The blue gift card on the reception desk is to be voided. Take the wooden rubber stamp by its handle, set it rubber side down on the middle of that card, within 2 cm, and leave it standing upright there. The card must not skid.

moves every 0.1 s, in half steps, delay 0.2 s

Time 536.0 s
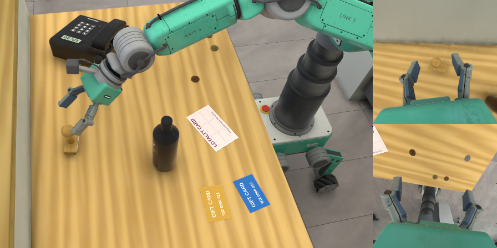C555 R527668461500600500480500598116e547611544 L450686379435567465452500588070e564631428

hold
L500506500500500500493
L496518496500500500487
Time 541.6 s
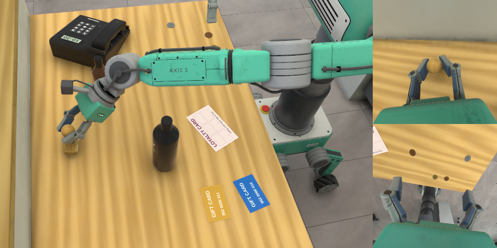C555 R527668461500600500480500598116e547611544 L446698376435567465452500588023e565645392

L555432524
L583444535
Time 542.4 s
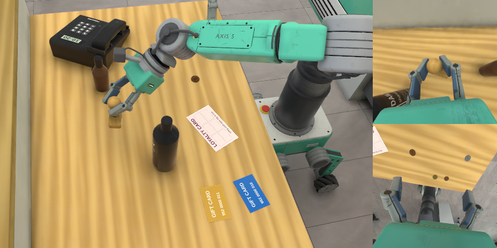C555 R527668461500600500480500598116e547611544 L473684387434567465453499588023e583617377

L610500544e540468483
L609500540e541472485
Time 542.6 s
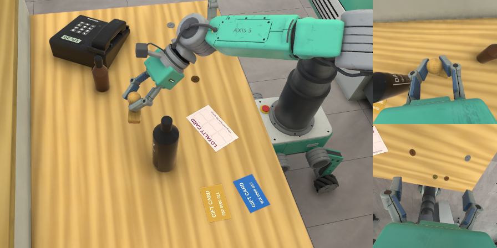C555 R527668461500600500480500598116e547611544 L484684391434567465453499588023e588611375

L612500525500498498500e544476481
L612500507500496498500e549480472
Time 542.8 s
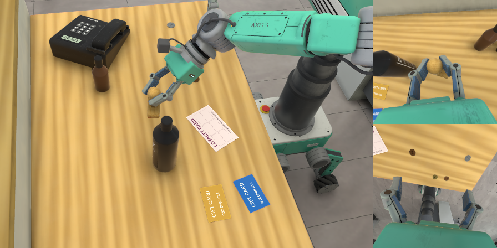C555 R527668461500600500480500598116e547611544 L498684396434567465453499588023e594607373

L608498479500492498500e558486461
L601498452500488498500e565496452
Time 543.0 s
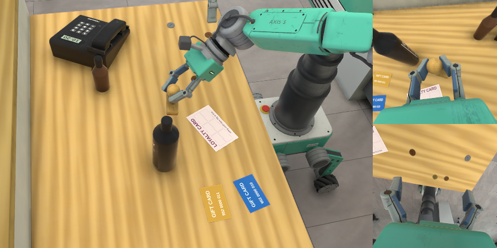C555 R527668461500600500480500598116e547611544 L509684398434567465452499588023e599604370

L588498429500484498500e570512441
L577496416500482498500e575526433
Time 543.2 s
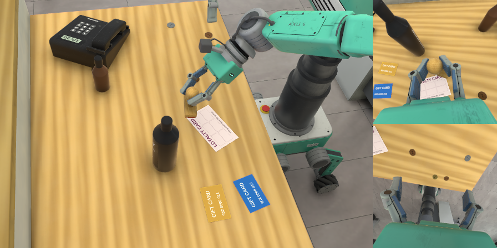C555 R527668461500600500480500598116e547611544 L520683395435567463450499587023e605602366

L570496409498482498500e577532435
L567496405498482498500e580532442
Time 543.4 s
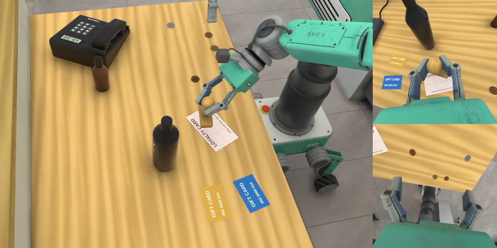C555 R527668461500600500480500598116e547611544 L527683389437567461447499585023e613603360

L567496404498480500500
L567496404498480500500
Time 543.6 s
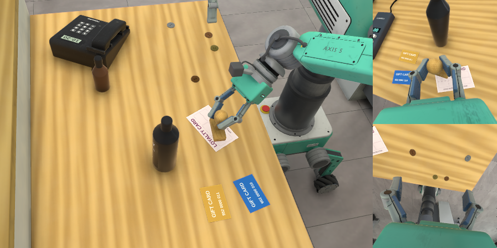C555 R527668461500600500480500598116e547611544 L535683377440567456441499580023e622606353

L567502405498480498500
L564510410500482498500e584582448
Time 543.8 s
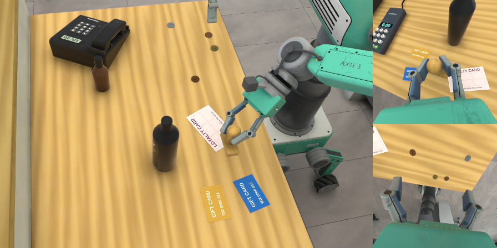C555 R527668461500600500480500598116e547611544 L542683367443566452435499576023e631610347

L554524427500486498500e568612446
L540538445500488498500e545622452
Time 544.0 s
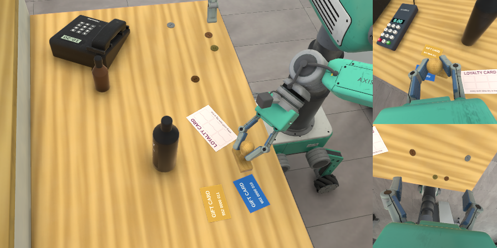C555 R527668461500600500480500598116e547611544 L549683358446566449431499572023e641615342

L524540467498492498500e521592471
L513532486e505552487
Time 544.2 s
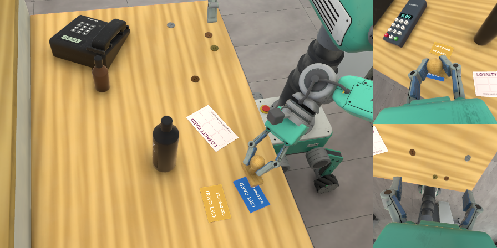C555 R527668461500600500480500598116e546611544 L554686351448567447428499569023e649626336

L506518499e496524496
L502504504500498500500e494508499
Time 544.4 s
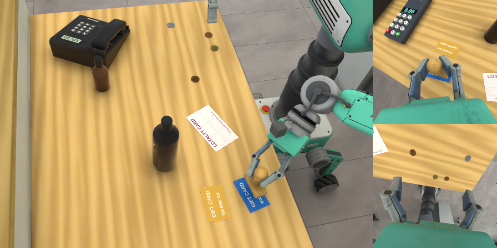C555 R527668461500600500480500598116e547611544 L555690348449567446426500568023e652637332

hold
hold
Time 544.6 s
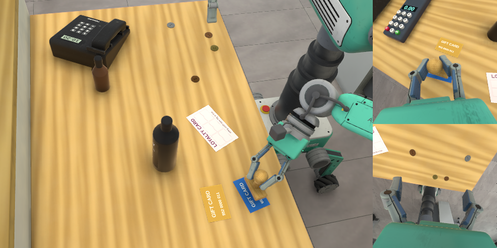C555 R527668461500600500480500598116e546611544 L556693347450567445426500567023e652640332

hold
hold
hold
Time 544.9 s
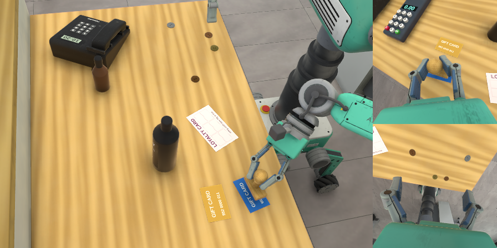C555 R527668461500600500480500598116e546611544 L556693348450567445426500567023e652640332

L498498502
hold
L500496502
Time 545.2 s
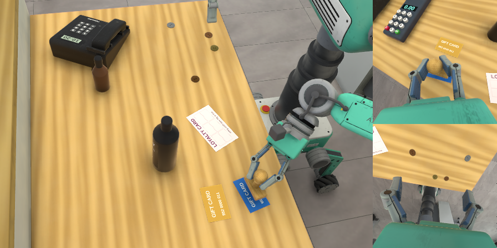C555 R527668461500600500480500598116e546611544 L556693348450567445426500567023e652640332

hold
hold
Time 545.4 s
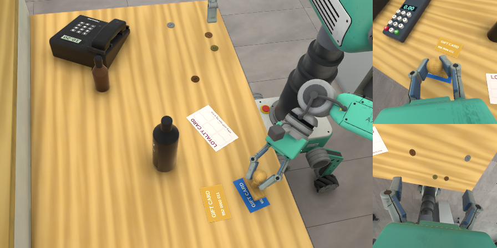C555 R527668461500600500480500598116e546611544 L555693347450567445426500567023e651639332

L502502502
L502508502
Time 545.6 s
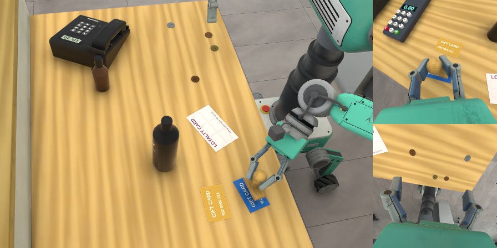C555 R527668461500600500480500598116e546611544 L555693347450567445426500567023e651639332

L502514502
L504518504
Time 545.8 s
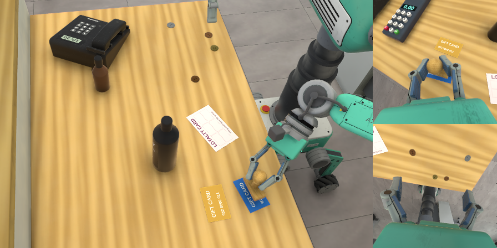C555 R527668461500600500480500598116e546611544 L555694347450567445426500567023e651639332

L504516504
L502512504
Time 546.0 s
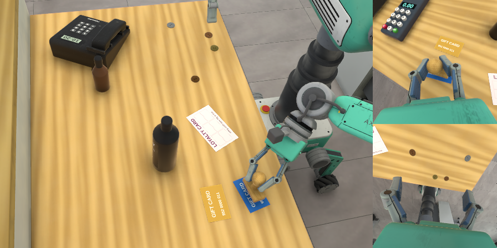C555 R527668461500600500480500598116e546611544 L555696347450567445426500567023e651640332

L502508504
hold
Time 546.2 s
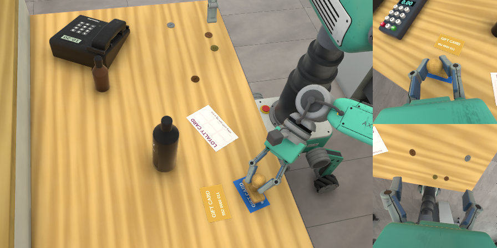C555 R527668461500600500480500598116e546611544 L556698347450567445426500567023e651640332

L502498502
hold
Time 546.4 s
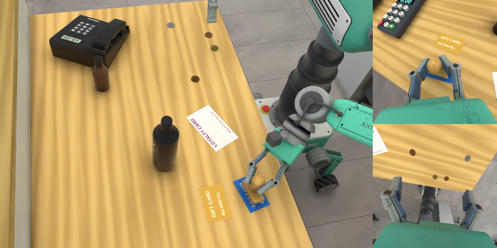C555 R527668461500600500480500598116e546611544 L556699347450567445426500567023e650640332

hold
hold
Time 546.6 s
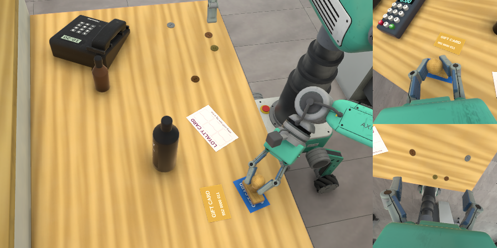C555 R527668461500600500480500598116e546611544 L556699347450567445426500567023e650641332

L500496504500500500540
L500496504500500500540
L502496502500500500540
L502496502498500500539
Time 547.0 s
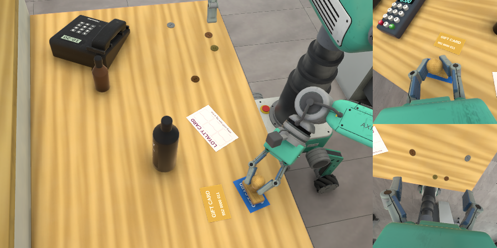C555 R527668461500600500480500598116e546611544 L556699347450567445426500567023e650640332

hold
L502496504500500500500
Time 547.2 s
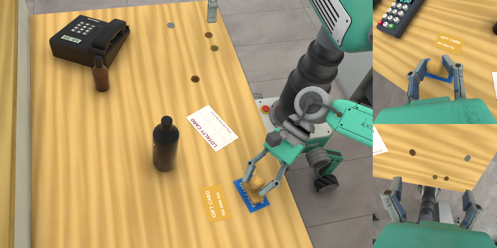C555 R527668461500600500480500598116e546611544 L556699348450567445426500567046e650640332

L502490504500500500516
L507480507
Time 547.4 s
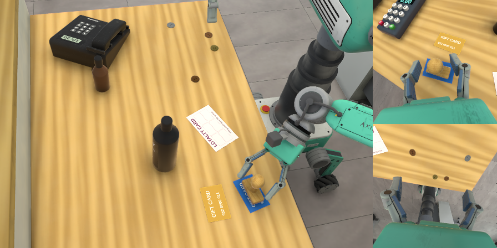C555 R527668461500600500480500598116e546611544 L556699347450566444426500567064e650640332

L512460513500500500516e512510499
L516436518e521528493
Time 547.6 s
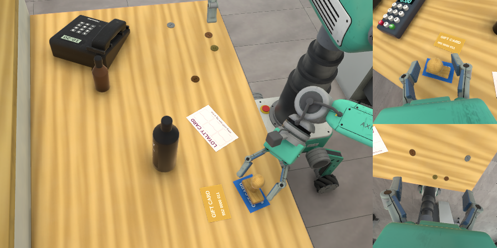C555 R527668461500600500480500598116e546611544 L556699348450567445426500567078e650640332

L522418520500500500516e520530496
L526406517e518526496
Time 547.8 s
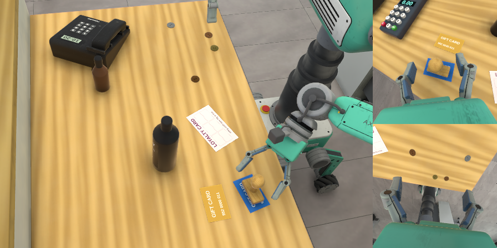C555 R527668461500600500480500598116e546611544 L557695349450567445426500567092e651641331

L526408515500500500510e514514498
L525422511e510510499
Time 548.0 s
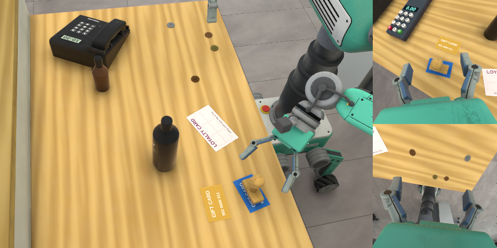C555 R527668461500600500480500598116e546611544 L559687350450567445426500567106e654644331

L519442508e506504499
L513460505e502502500
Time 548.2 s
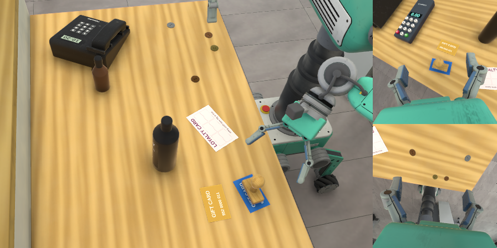C555 R527668461500600500480500598116e546611544 L562678352450567445426500567116e655646331

L506476503
hold
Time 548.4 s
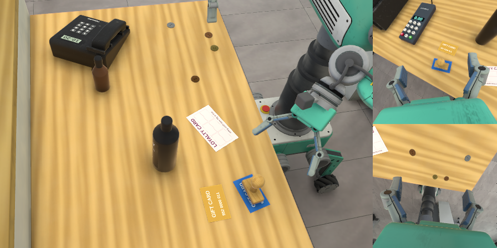C555 R527668461500600500480500598116e546611544 L564672352450567445426500567116e656647331

hold
hold
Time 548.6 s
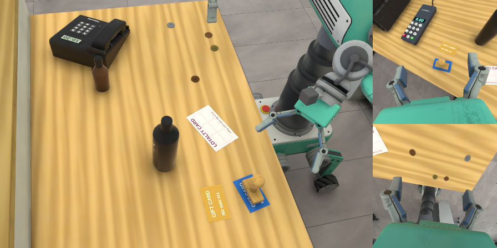C555 R527668461500600500480500598116e546611544 L564669353450567445426500567116e656647331

hold
hold
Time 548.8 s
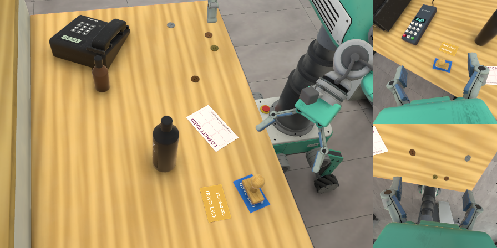C555 R527668461500600500480500598116e546611544 L564669353450567445426500567116e656646331

hold
hold
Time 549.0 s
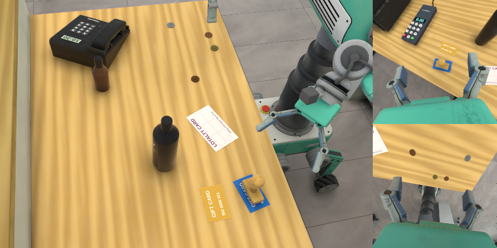C555 R527668461500600500480500598116e546611544 L564669353450567445426500567116e656646331

hold
hold
